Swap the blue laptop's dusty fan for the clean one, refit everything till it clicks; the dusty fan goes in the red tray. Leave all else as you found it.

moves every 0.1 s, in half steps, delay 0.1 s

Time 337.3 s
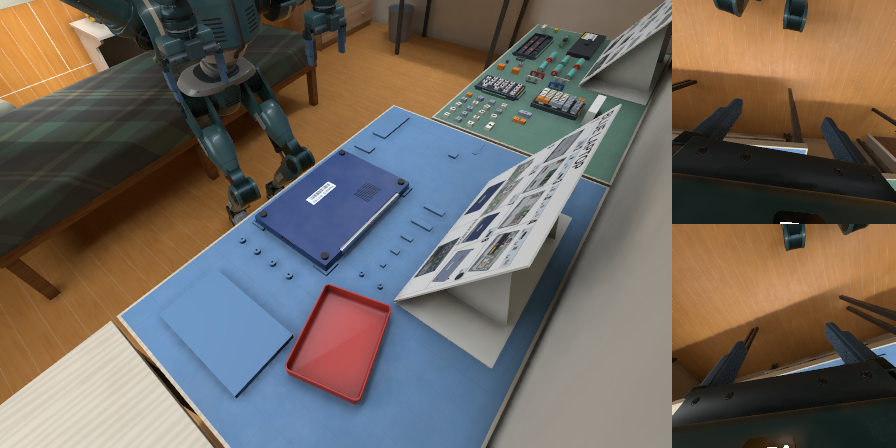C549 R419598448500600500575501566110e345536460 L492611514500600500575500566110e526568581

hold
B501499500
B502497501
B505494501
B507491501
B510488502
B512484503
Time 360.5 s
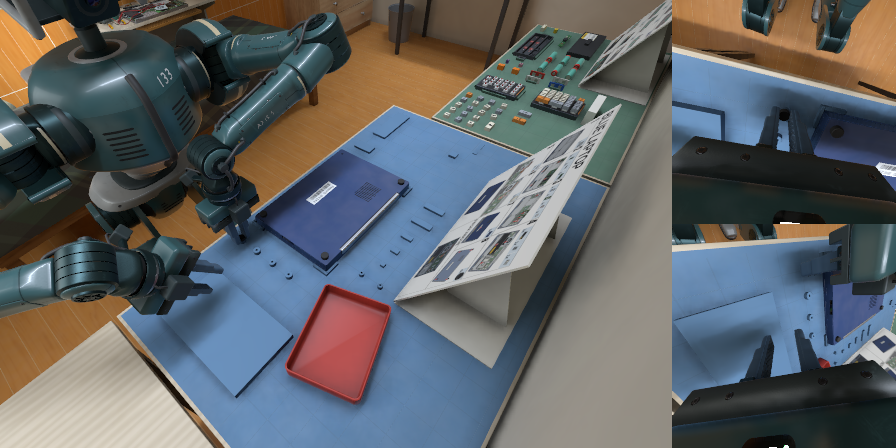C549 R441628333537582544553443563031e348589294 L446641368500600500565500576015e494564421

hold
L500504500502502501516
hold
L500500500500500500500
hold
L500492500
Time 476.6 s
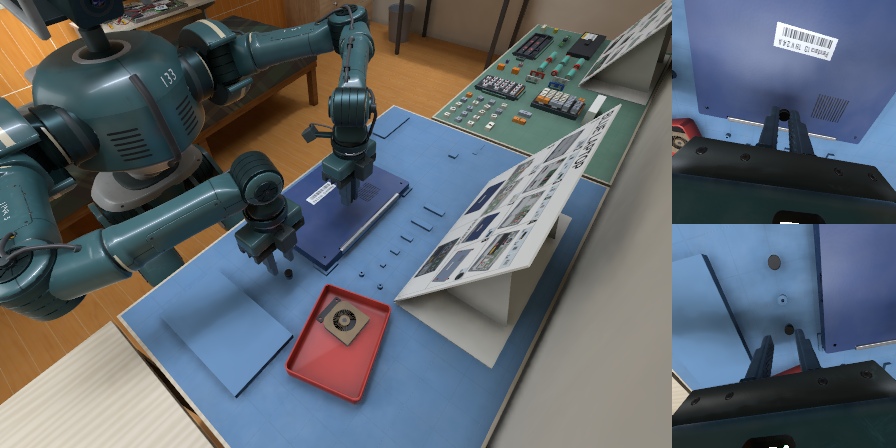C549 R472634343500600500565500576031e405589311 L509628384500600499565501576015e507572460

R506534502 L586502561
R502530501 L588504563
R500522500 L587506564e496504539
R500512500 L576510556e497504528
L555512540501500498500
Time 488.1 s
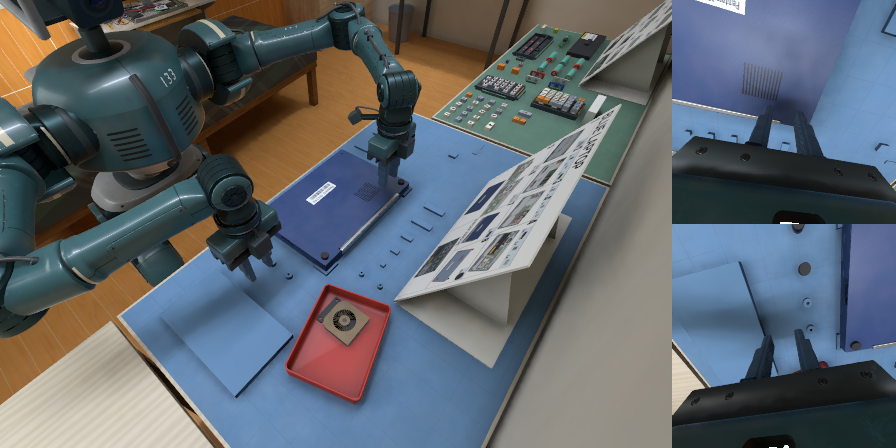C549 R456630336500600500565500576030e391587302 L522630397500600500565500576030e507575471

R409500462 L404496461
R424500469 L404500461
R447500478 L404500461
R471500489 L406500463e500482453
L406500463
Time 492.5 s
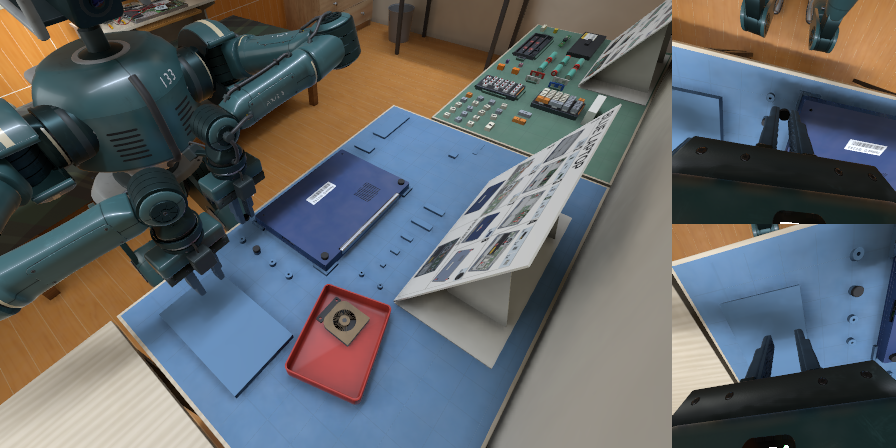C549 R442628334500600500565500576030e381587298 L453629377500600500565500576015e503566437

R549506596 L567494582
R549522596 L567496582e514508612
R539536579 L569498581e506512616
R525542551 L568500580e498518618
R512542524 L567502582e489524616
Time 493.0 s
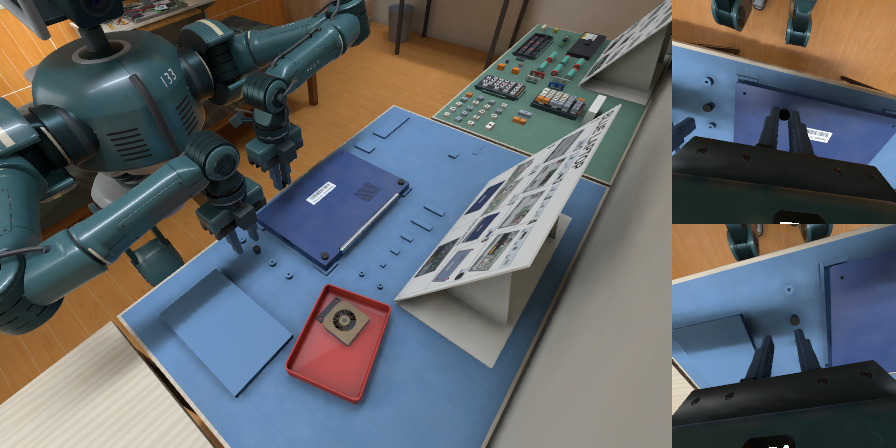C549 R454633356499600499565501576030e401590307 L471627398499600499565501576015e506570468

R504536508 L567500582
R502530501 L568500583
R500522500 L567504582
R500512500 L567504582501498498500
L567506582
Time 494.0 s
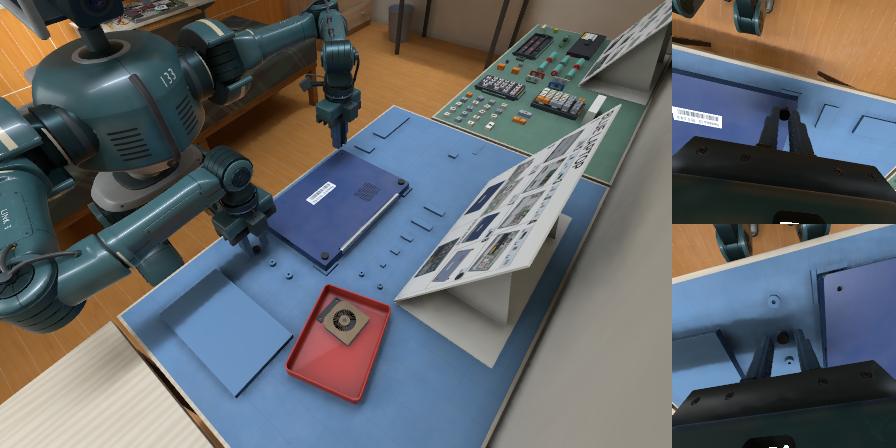C549 R455641358500600500565501576030e401593308 L501630433499600500565500576015e491583508

hold
hold
R500500500500500500470
hold
hold
hold
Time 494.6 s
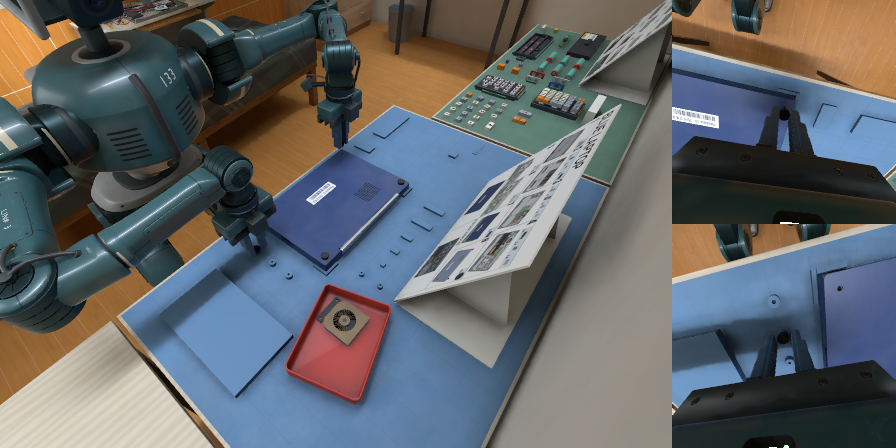C549 R455641358499600500565501576016e401593308 L501630433500600500565500576015e491583508

hold
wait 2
R500496500
R500488500
R500480500
R500468503
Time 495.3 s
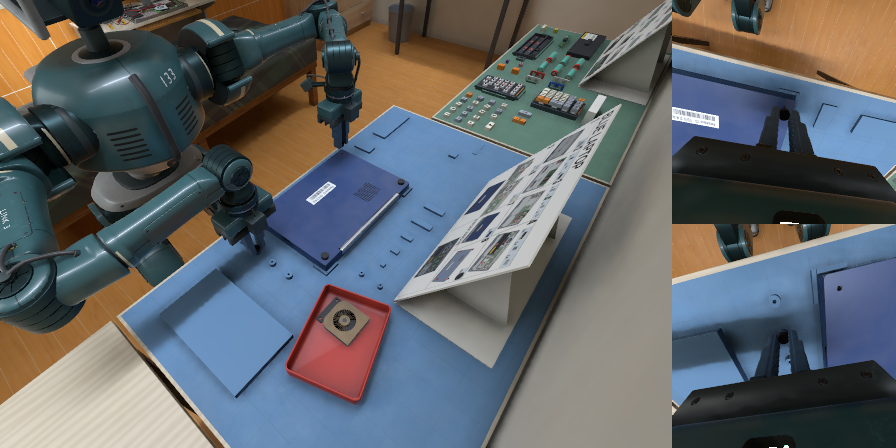C549 R455640358500600500565501576014e401592308 L501630433500600500565500576015e491583508

R501456508
R502454524
R504464548
R504478568
R504492575
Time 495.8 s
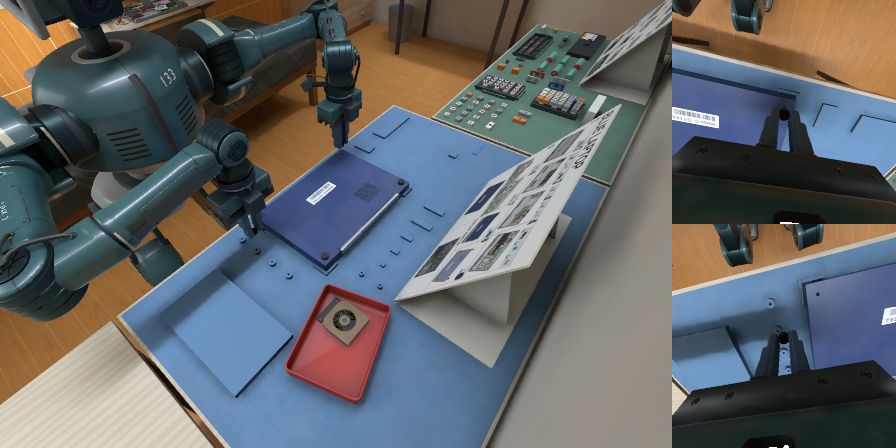C549 R456630365500600500565501576014e407587313 L501630433500600500565500576015e491583508

R503502570
R504506552
R502506531
R500504513503500500500
hold
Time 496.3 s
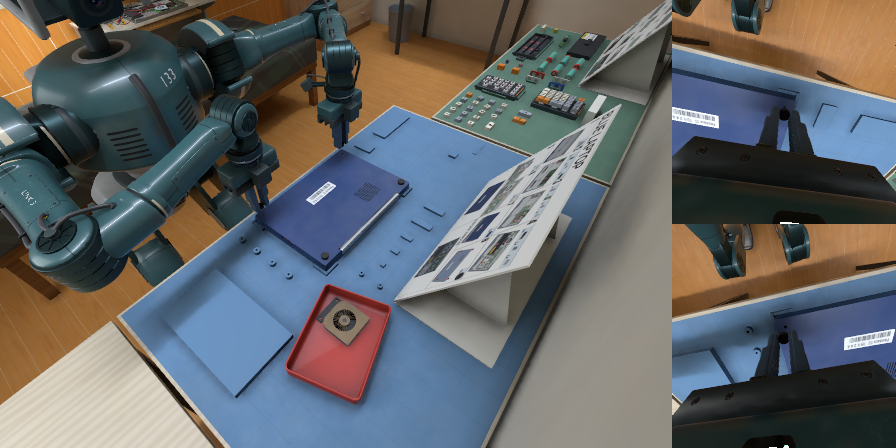C549 R456630379500600499565501576014e414587319 L501630433500600500565500576015e491583508

hold
hold
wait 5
R500514500 L503514500
R502528501 L506528499
R502528501 L504528501
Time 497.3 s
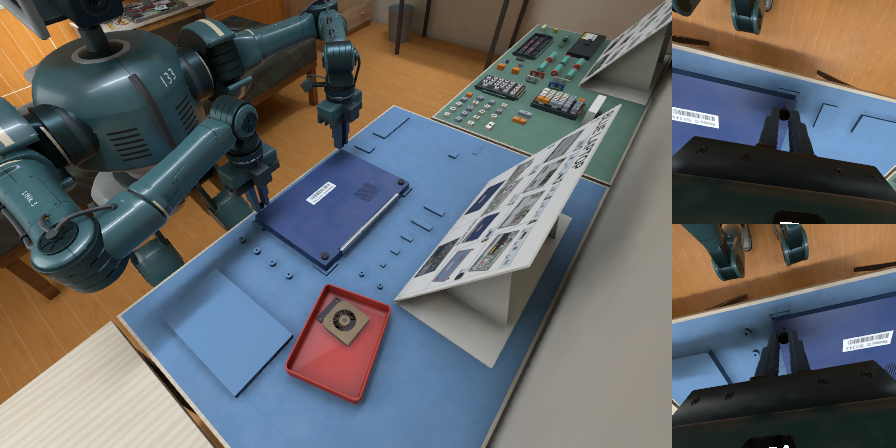C549 R456632379500600500565500576014e414589319 L501632433500600500565500576015e491584508

R500518500 L501518498
R500514500 L500514500
R500514500 L500516500
R500510500
hold
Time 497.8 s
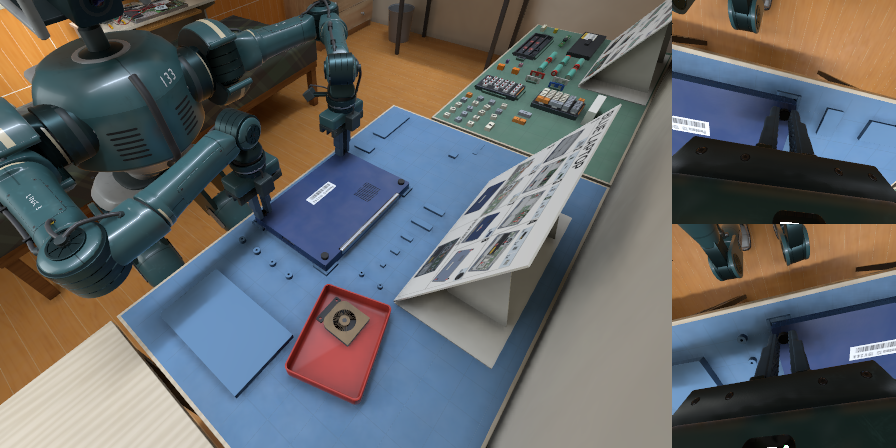C549 R457637379500600500565500576014e414590319 L501637433500600500565500576015e491584508

hold
R499512502 L500514500
R499520502 L500520500
R499522502 L500522500
R499518502 L500518500
R499508502 L500508500
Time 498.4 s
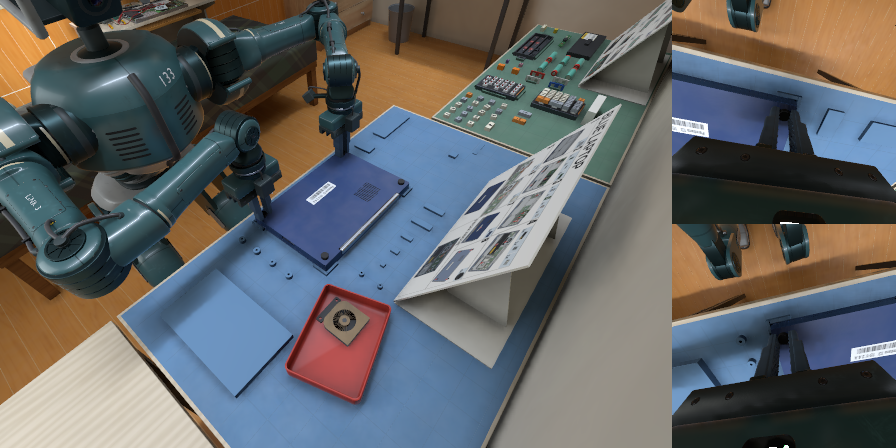C549 R457638379501600500565500576015e414591319 L501637433501600500565500576015e491584508

R499500502 L500500500
R499498502 L500498500
hold
hold
R499498502500500500526 L500498500500500500525
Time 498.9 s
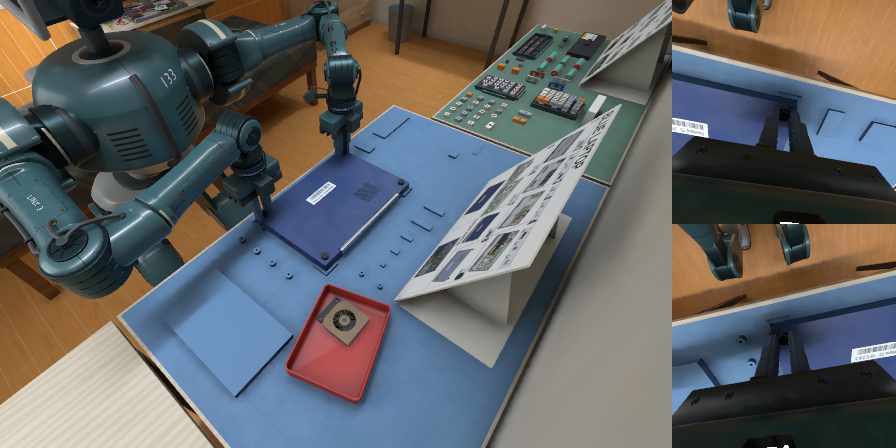C549 R457638379500600500565500576014e414591319 L501638433500600500565500576015e491585508

hold
hold
hold
hold
hold
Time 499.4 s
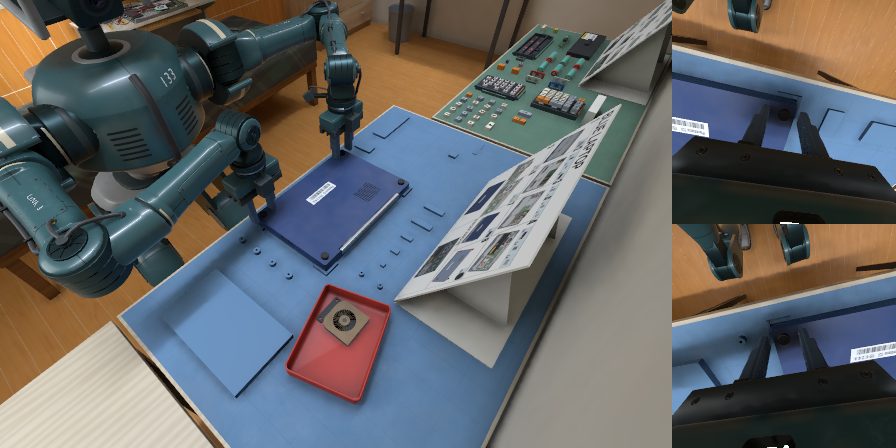C549 R457637379500600500565500576040e414591319 L501637433500600500565500576040e491584508

R500494500 L500494500
R500484500 L500482500
R498468496 L502470501
R495452494 L502460501
R477444481 L507452515
R451446459e457452461 L515446533
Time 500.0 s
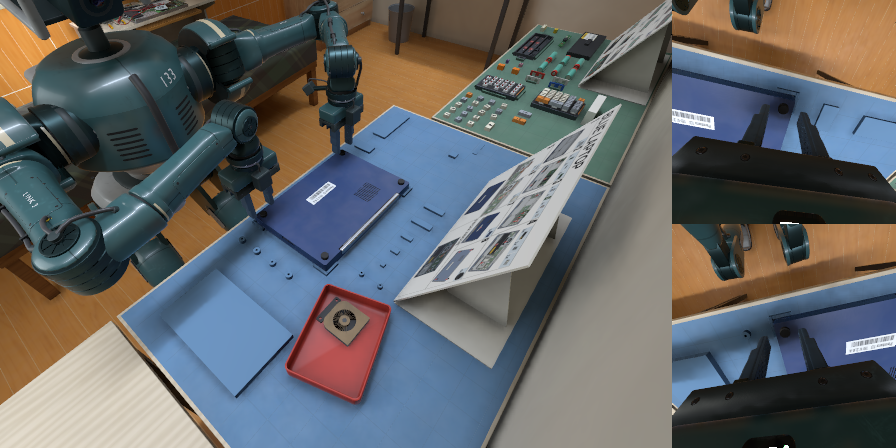C549 R456629378500600500565500576040e413586317 L502630433500600500565500576040e491584508

R430454443e431450442 L524450552
R420460436e420464441 L528458563
R427470444e424484449 L528468560
R443478456499500502500 L523476547
R464488471 L513486530
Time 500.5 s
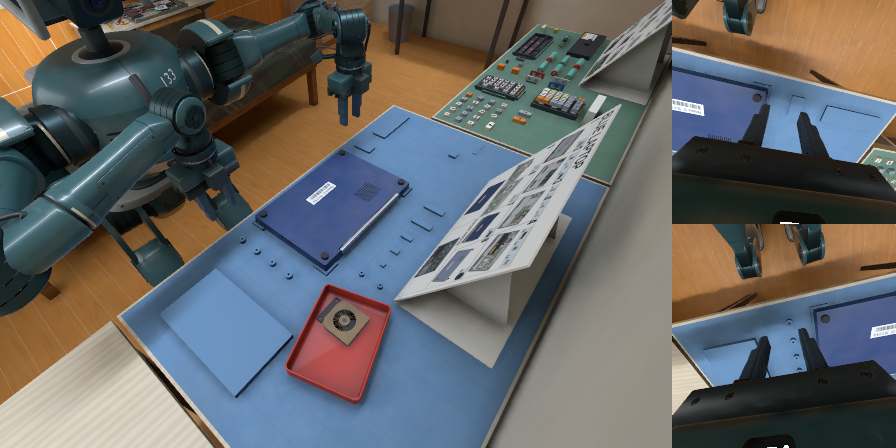C549 R438618365501600500565499576040e394578304 L508619447500600499565501576040e484586516

R485494487 L506494512
hold
hold
hold
hold
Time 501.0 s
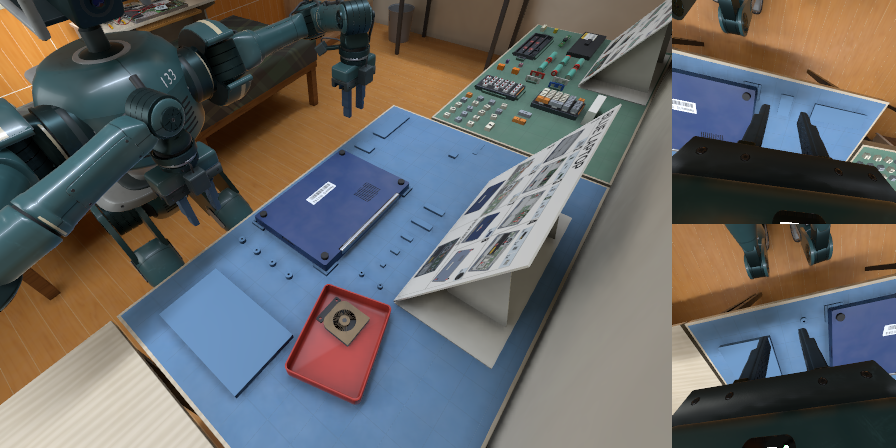C549 R435617362500600500565500576040e392578303 L509617450500600500565500576040e483586517

hold
hold
hold
hold
hold
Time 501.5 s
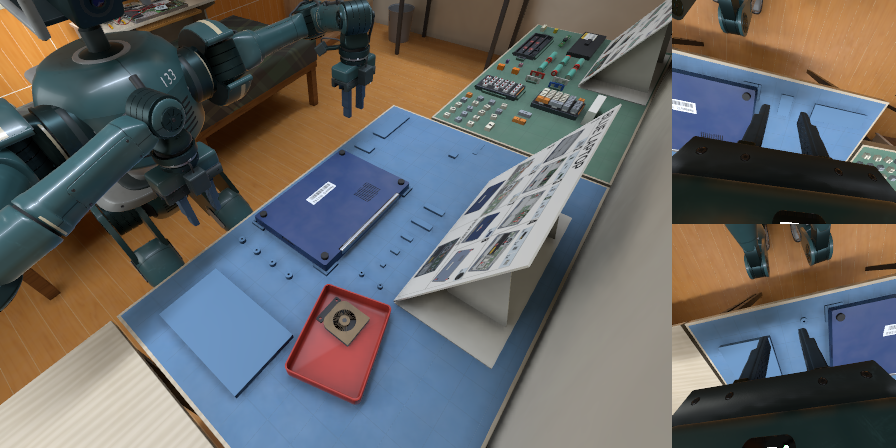C549 R435617362500600500565500576040e392578303 L509618450500600500565500576040e483586516

hold
hold
hold
hold
hold
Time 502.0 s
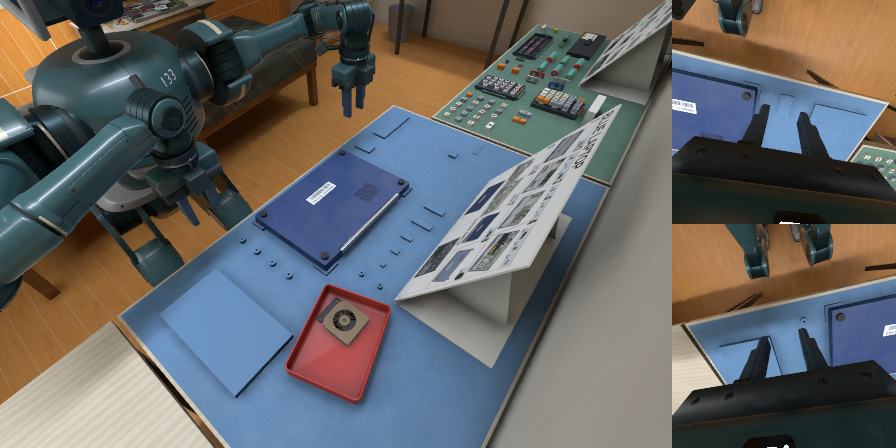C549 R435617362500600500565500576040e392578303 L509618450500600500565500576040e483586516

done
